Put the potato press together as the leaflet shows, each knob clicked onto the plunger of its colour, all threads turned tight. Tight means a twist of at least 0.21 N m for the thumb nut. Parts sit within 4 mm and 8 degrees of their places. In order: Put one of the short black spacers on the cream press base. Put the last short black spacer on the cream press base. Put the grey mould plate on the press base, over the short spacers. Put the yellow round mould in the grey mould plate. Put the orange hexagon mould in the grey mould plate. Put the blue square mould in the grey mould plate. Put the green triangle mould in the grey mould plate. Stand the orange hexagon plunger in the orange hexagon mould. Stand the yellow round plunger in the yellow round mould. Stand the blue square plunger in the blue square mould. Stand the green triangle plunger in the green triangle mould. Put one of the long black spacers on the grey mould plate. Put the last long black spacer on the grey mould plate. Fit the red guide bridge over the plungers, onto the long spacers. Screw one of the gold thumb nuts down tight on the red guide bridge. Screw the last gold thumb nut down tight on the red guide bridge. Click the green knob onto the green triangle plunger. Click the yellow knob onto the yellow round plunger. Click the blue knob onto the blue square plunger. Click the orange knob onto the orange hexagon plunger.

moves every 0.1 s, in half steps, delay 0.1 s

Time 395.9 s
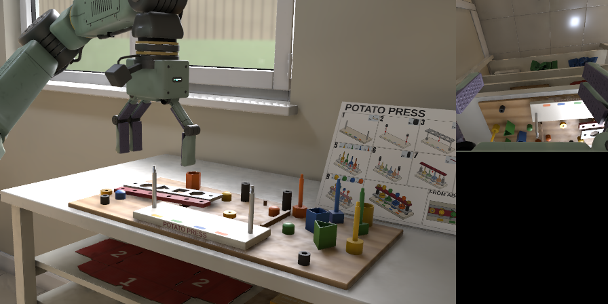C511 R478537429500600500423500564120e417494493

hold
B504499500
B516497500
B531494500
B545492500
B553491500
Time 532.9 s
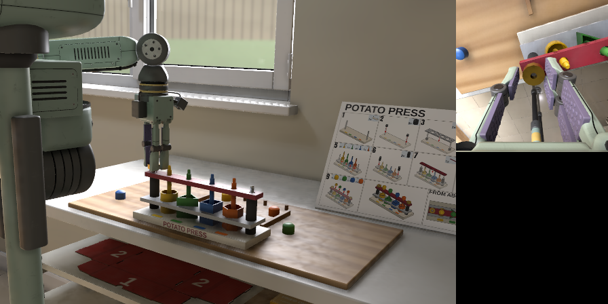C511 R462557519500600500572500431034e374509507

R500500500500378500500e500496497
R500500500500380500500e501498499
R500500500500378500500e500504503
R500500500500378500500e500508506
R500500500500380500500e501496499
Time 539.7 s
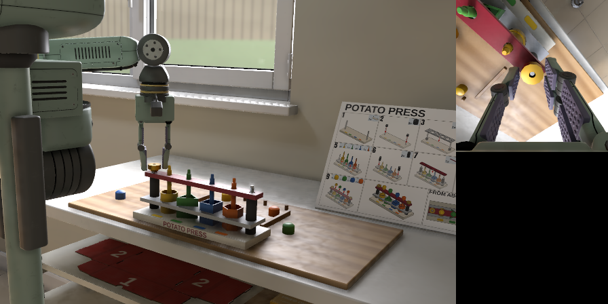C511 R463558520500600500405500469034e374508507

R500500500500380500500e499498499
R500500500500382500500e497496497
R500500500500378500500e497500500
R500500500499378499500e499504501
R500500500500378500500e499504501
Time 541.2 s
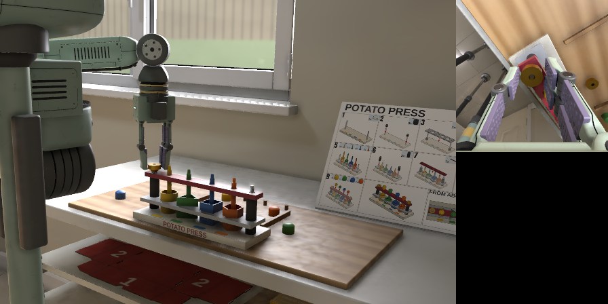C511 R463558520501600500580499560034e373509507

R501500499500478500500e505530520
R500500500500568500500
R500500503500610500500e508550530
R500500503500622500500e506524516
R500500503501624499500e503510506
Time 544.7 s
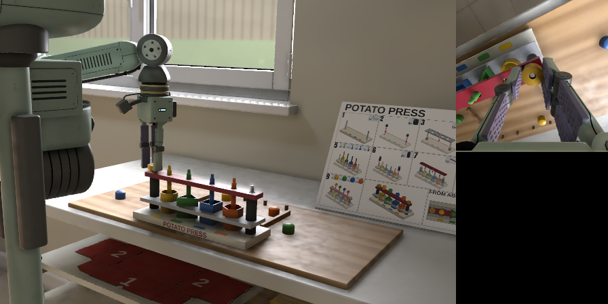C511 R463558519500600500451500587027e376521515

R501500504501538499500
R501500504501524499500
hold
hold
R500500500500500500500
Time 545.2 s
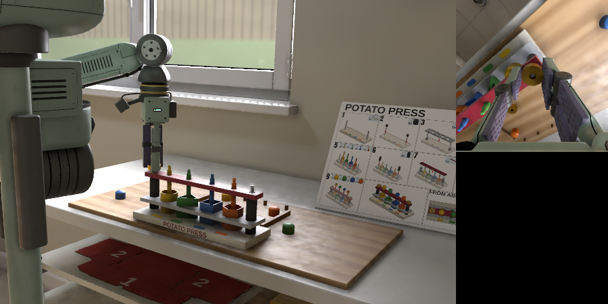C511 R463558519500600500470500595027e377525517

hold
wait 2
R500500503501452499510e486458475
R501500504501402499507
R501500504500382500500e485426457
R501500501499378499500
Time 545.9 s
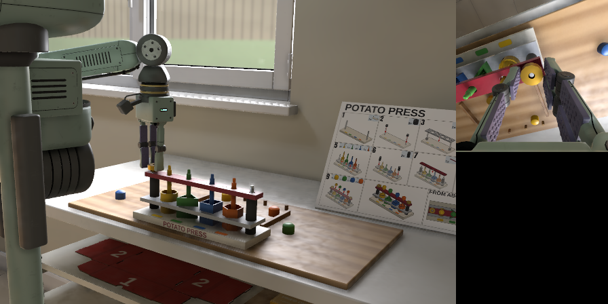C511 R463558519500600500431500572034e375518513

R499500501500380500500e494460473
R500500500500380500500e497492494
R501500501500378500500e500500500
R500500500501380499500e499502499
R500500500501380499500e497508503
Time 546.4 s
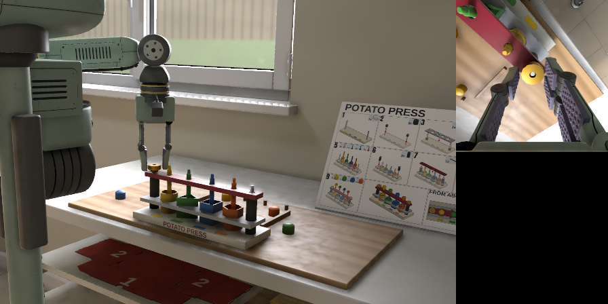C511 R463558520500600500405500469034e374509508

R500500500499380499500e499500499
R499500501499380499500e500496497
R499500501500378500500e500500500
R500500500500380500500e501506504
R500500500500382500500e501502501
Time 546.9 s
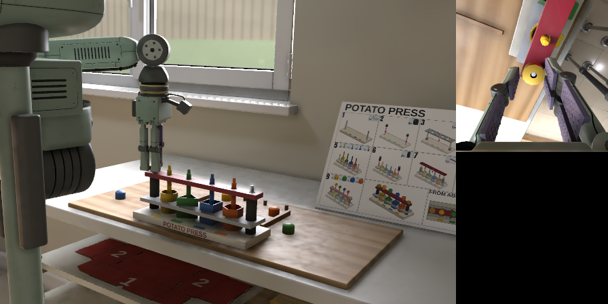C511 R463558520500600500487500401034e374509507

R500500500500380500500e500500500
R500500500499378499500e499494496
R500500500499382499500e499500499
R499500499500382500500e500506503
R500500500500380500500e501508504
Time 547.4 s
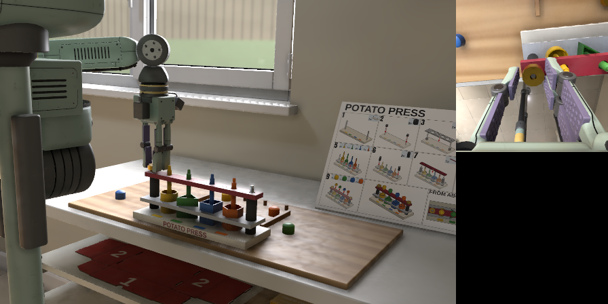C511 R463558520500600500589500455034e374509507

R500500500500380500500e501498499
R500500500500378500500e500496497
R499500499500380500500e500498500
R500500500499380499500e500500500
R501500499499394499486e501506504
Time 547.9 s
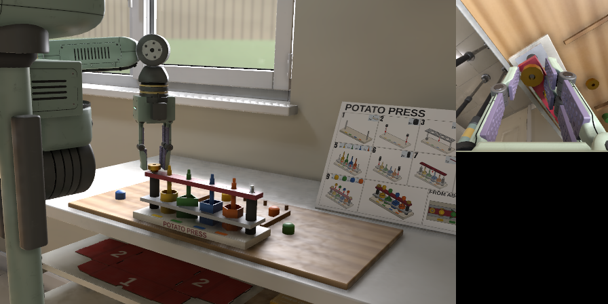C511 R462558520500600501586499551034e374509507

R500500500500478500500
R500500500500570500500e508556536
R501502501500612500500e509556535
R500502503500620500500e506526516
R500502503503620500500e501508504
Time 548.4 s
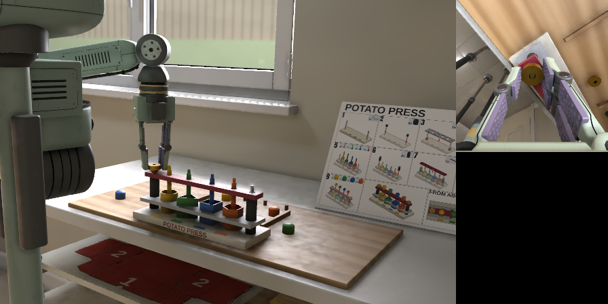C511 R463558519500600500596500528028e375517513

R500502503503616500490e500496497
R500502503500590500500e499498499
R500502503500560500500
R500502503500544500500e501508504
R500502503500542500500e499492496
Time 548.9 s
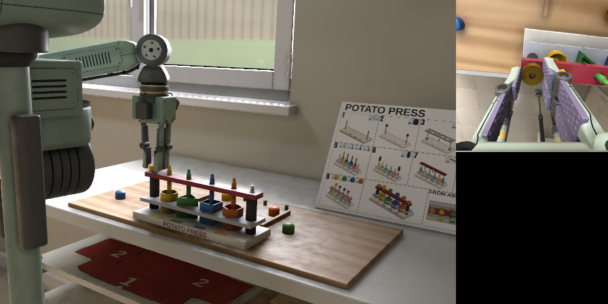C511 R463558519500600500586500449027e375519513

R500502503500540500500
R500502503500546500500e499500499
R500502503501574499500e497500497
R500502503501598499500e499494496
R500502503500584500500e500498500
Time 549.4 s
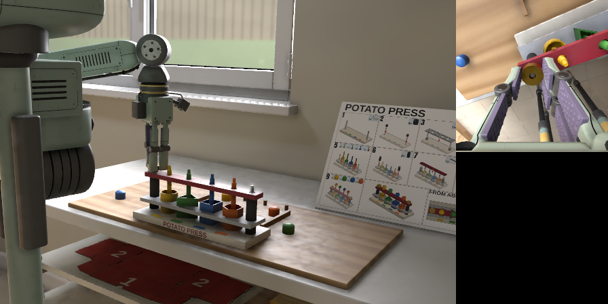C511 R463558519501600500548500413027e375518513

R500502503501558501500e501502501
R500502503501544501500e499492496
R500502503500542500500e497490494
R500502503500542500500
R500502503500546500500e503510506
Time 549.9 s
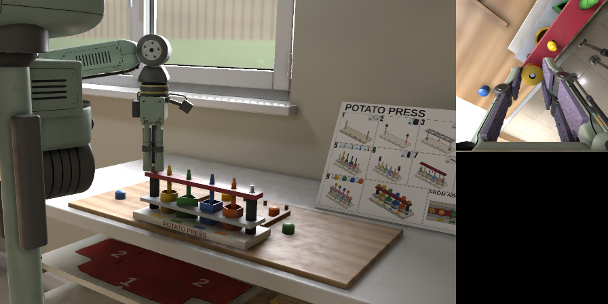C511 R463558519500600500499500400027e375517512

R500502503500574500500e501508504
R500502503501604499500e499500499
R500502503503618500500e497492494
R500502503503614500500e501502501
R500502503501586501500e501500501
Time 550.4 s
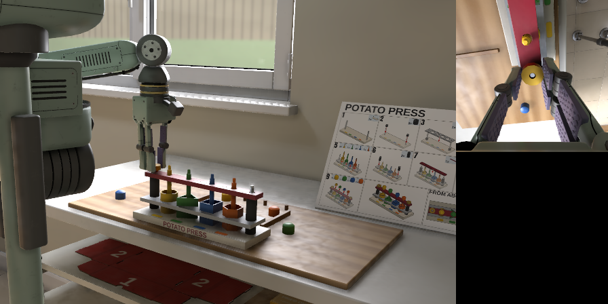C511 R463558519500600500426500433027e375518513

R500502503500560500500e499492496
R500502503500546500500
R500502503501542499500
R500502503501540499500e500502500
R500502503501540501500e495484491
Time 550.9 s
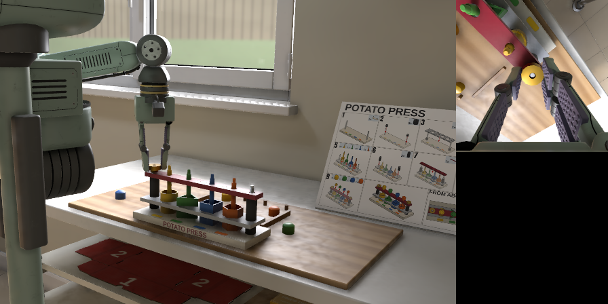C511 R463558519500600500402500482027e375519514

R500502503501542501500
R500502503500540500500e499504501
R500502503500540500500e496488493
R500502503503540500500e496488493
R500502503503542500500
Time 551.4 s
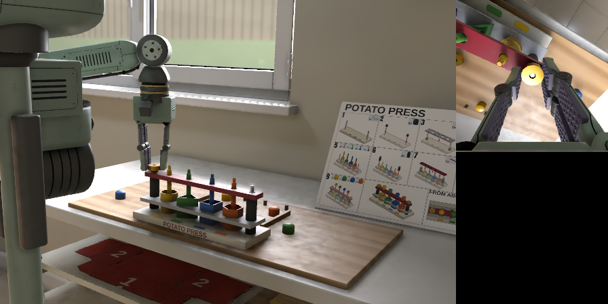C511 R463558519500600499401500515027e375517513

R500502503500546500500e501510504
R500502503500574500500e501504501
R500502503503604500500e499498499
R500502503501620499500e502518509
R500502503501614499500
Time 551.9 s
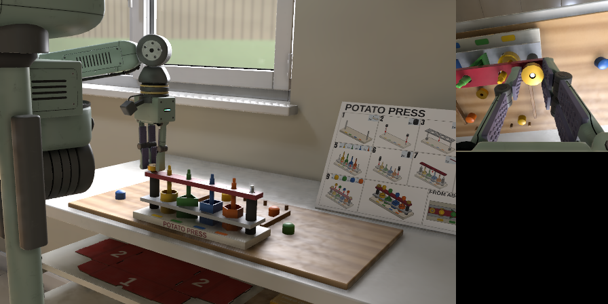C511 R463558519500600500442500581027e375520514

R500502503500572500500
R500502503500528500500
hold
hold
R500500500
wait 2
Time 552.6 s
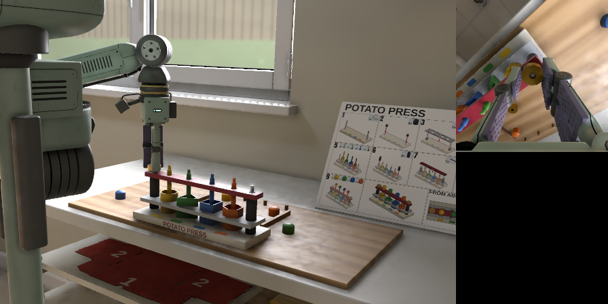C511 R463558519500600500471500596027e377525517

hold
R500500500500500500510
R500500500500500500507
hold
hold
R500500500500496500500
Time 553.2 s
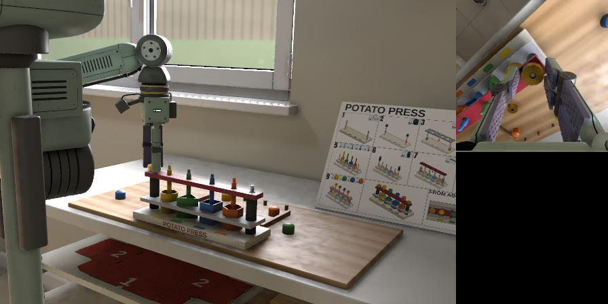C511 R463558519500600500471500596034e377525517

R500500503500460500500
R500502503500414500500
R499500501500388500500e485436462
R500500500500380500500
R500500500500380500500e493450468
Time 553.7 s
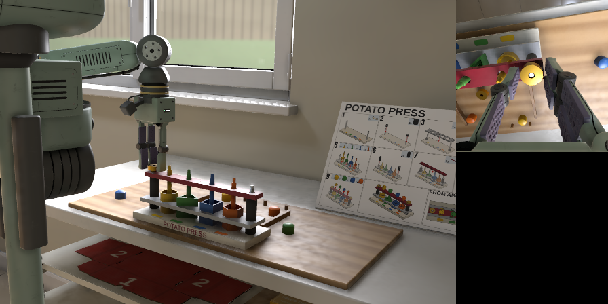C511 R463558519500600500419500558034e375516512

R500500500500382500500e497470479
R500500503500382500500e498490491
R501498501500384500486e498506504
R500500500500420500500
R500500500500466500500e499504501
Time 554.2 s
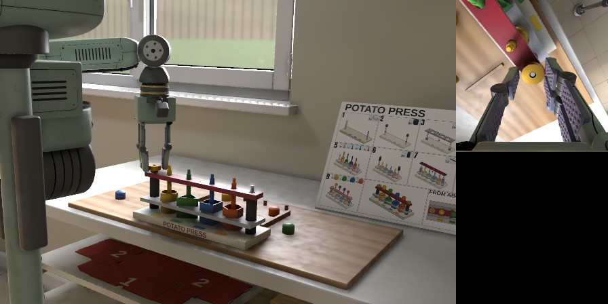C511 R463558520500600500410500457033e374509508

hold
hold
hold
R500500500501504499500
R501500499501524499490
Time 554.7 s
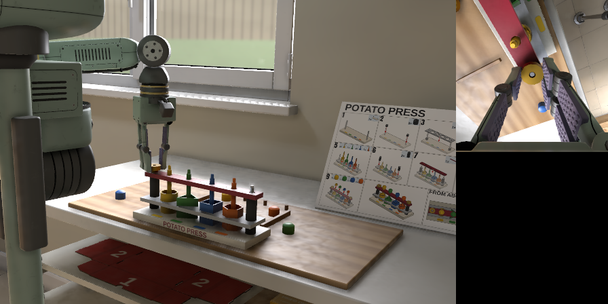C511 R463558520500600500413500451027e374510508

R501500499500550500500
R501500499500564500500
R501500499500566500500
R500500500500546500500
hold
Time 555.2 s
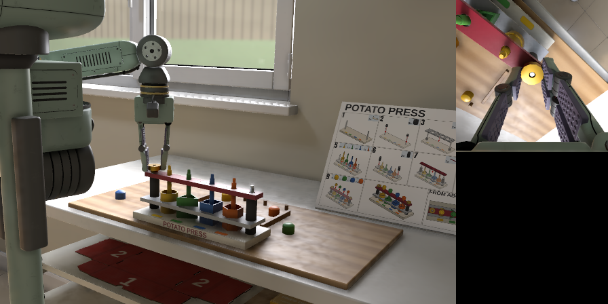C511 R463558520500600501400500495027e375517512

hold
R500500500500550500500e496492496
R500500500500590500500e497496497
R500500500500568500500e500500500
R499500499500526500500
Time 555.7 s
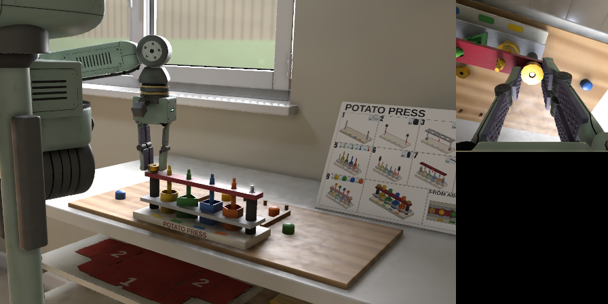C511 R463558520500600501408500538027e375518513

hold
hold
R499500499500548500500e497496497
R499500499500588500500e503512506
R497500500500566500500
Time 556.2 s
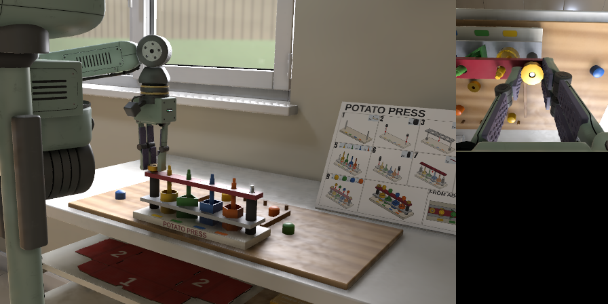C511 R463558519500600501422500562027e375518513

hold
R497500500500504500500
hold
R497500500500508500500e497492494
R497500500500548500500e497492494
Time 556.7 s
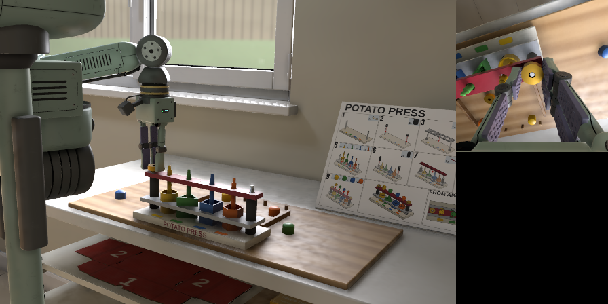C511 R463558519501600500437500577027e375521514

R497500500500582500500
R497500500500562500500e505522512
R496498501500524500500
hold
hold
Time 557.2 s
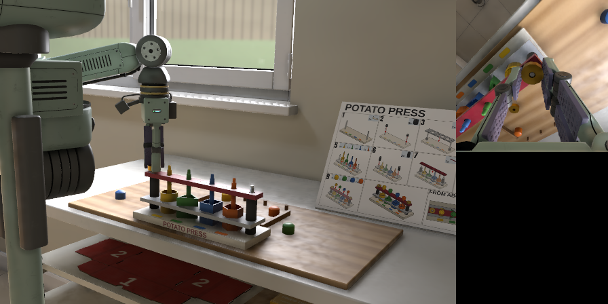C511 R463558519501600500474500597027e376522515

R500500500500500500500
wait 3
R499500501499450501510
R497498503499400501507e489440467
R496498501500382500500
R499500501500380500500
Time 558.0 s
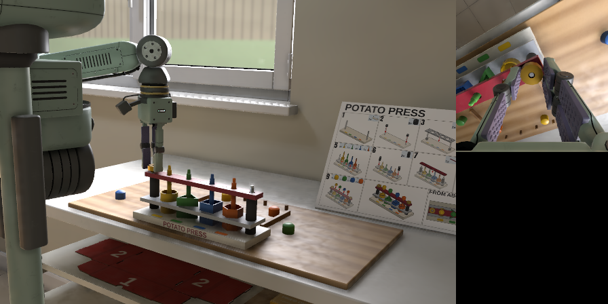C511 R463558520500600500442500581033e375517512

R500500500500382500500e498470480
R500500500500378500500e499494496
R501500501499378499500e500504503
R501500501499378499500e500504503
R500500500500380500500e500506503
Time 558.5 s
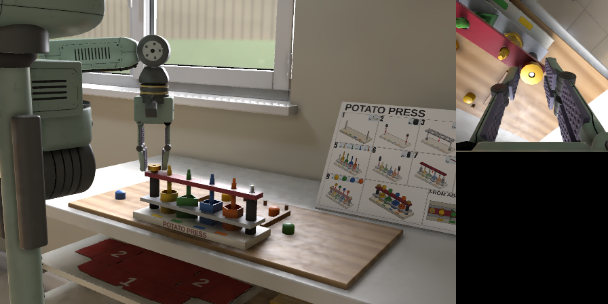C511 R463558520500600500401500483034e374509507

R500500500500382500500e499498499
R500500500500380500500e499498499
R500500500500380500500e500504503
R500500500500378500500e500502500
R500500500500380500500e499498499
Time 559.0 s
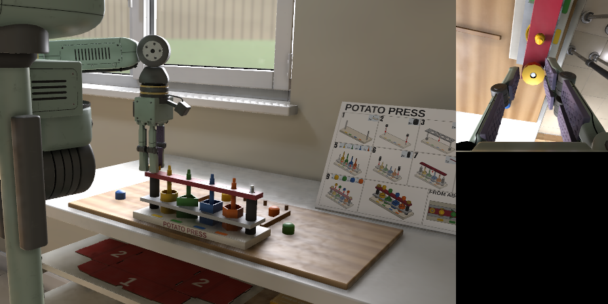C511 R463558520500600500473500404034e374509508

R500500500500380500500e500494497
R500500500499396499486e498508504
R500500500500480500500e502538523
R500500500500566500500
R500500500500608500500e507542526
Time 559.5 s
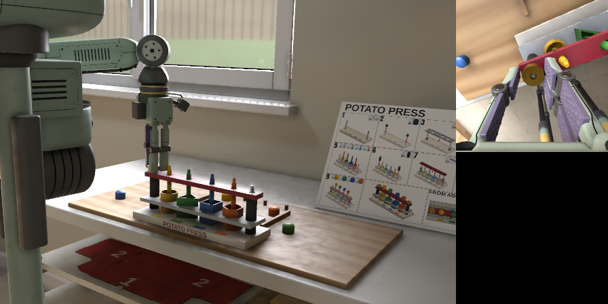C511 R463558519500600500544500410028e375516512

R499500501500614500500e502518511
R497500503503618500500e503510506
R497500503503612500500e497498497
R498500504501586501490e500494497
R500500500500474500500e501502501
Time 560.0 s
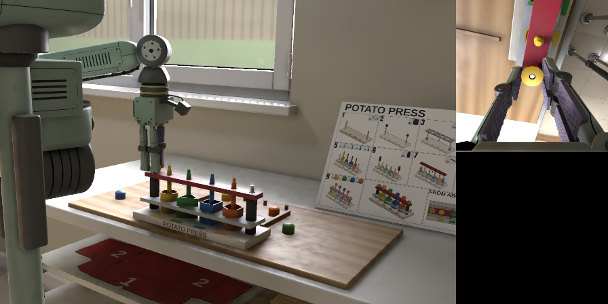C511 R463558519501600500446500416027e375518513

hold
hold
hold
hold
R499500501500450500510
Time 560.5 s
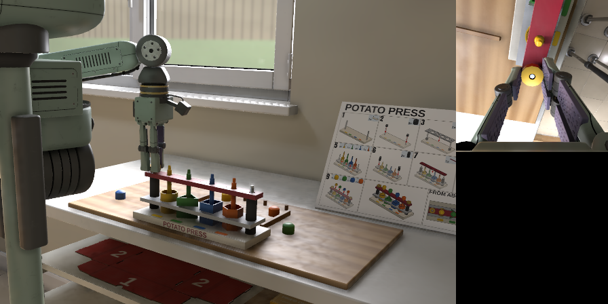C511 R463558519501600500464500407027e375519513

R499500501500400500507
R500500500500380500500e493444466
R500500500499382499500e497468479
R500500500497380500500e498488491
R500500500497378500500e500504503
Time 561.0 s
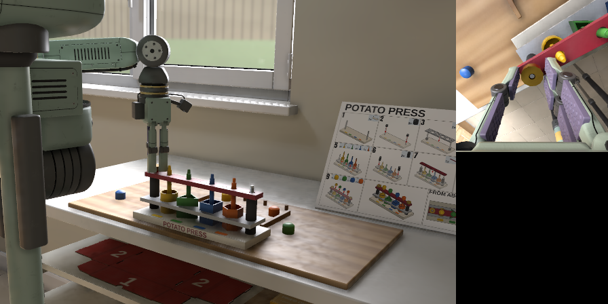C511 R463558519501600500562499421034e374508507

R499500499500380500500e500502500
R500500500500398500486e499500499
R500500500500478500500
R500500500500566500500
R500500500500608500500
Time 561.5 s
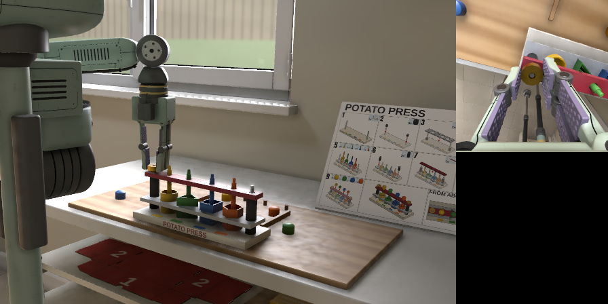C511 R463558519501600500592499461028e373510508

R501500499500616500500e507536523
R501500499501620499500e503510506
R500500500501614499490e501508504
R500500500500584500500e499502501
R500500500500556500500e499492496
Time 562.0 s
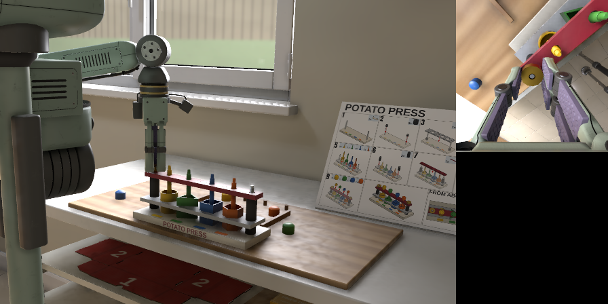C511 R463558519501600500514500401027e375518513

R500500500500542500500
R500500500500538500500e500500500
R500500500500538500500e496488493
R500500500501544499500
R500500500501572499500e500502500
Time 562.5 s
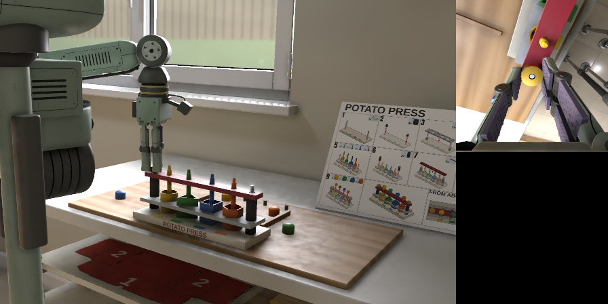C511 R463558519501600499474500403027e375517512

R500500500503600500500e501502501
R500500500503614500500e501506504
R501500501501616499500e500502500
R501500501501618499500e499500499
R500500500500486500500e501502501
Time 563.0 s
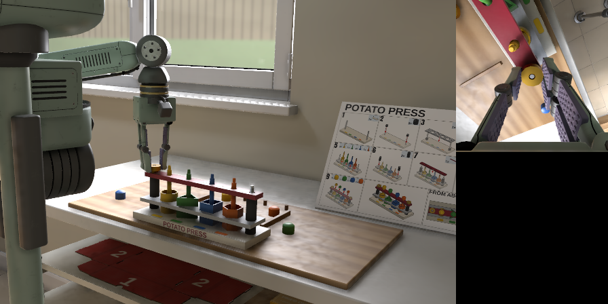C511 R463558519501600499407500464027e375518513

hold
hold
hold
hold
R499500499500514500500e500496497
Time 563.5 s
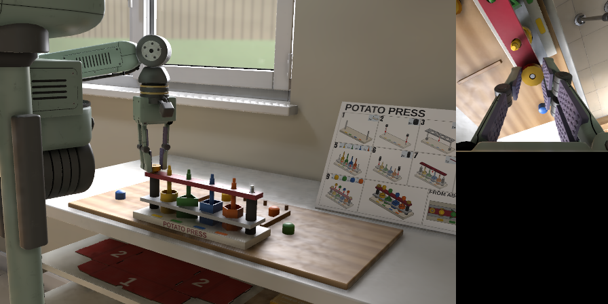C511 R463558519501600500413500451027e375519513

R499500499500528500500e496484490
R500500500500524500500
R500500500500512500500e499492496
hold
hold
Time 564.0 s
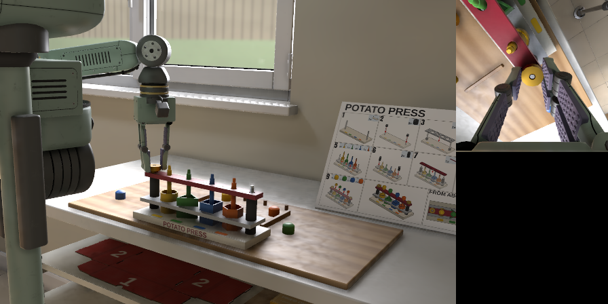C511 R463558519501600499407500463027e374516512

R500500500500514500500
R500500500500526500500
R500500500500520500500
hold
hold
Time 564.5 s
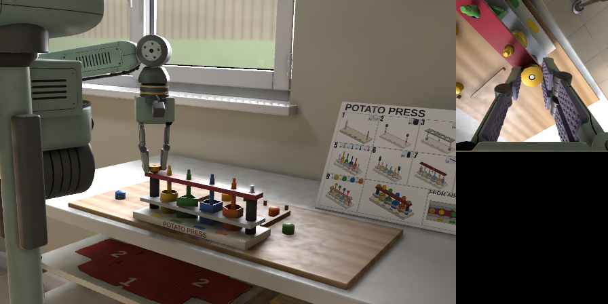C511 R463558519500600499404500473027e375518513

R501500501501502499510
R501500501501502499508
hold
R500500500500502500500
R500498500
R501482499500498500500
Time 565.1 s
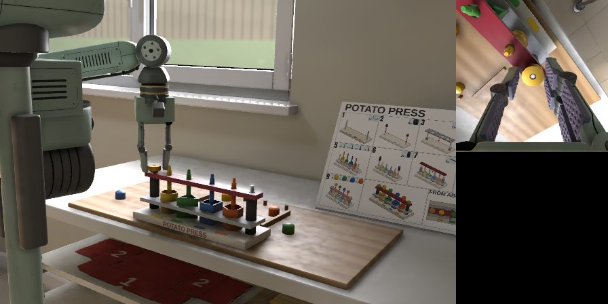C511 R463558519501600500403501474035e375518513

R504466499500494500500
R516466499500480500500
R527474500500466500510
R540486499500450500500
R548492497500436500500e541456507
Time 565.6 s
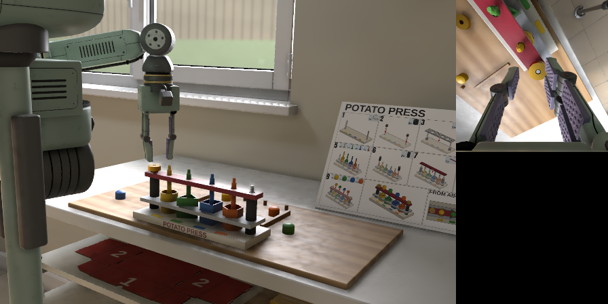C511 R466552519501600500408501461036e378512513

R552496499500432500500e547474520
R554498500500430500500e551492530
R552500499500430500500e551502533
R554502497501430499500e551502530
R554508497501432499500e551506530
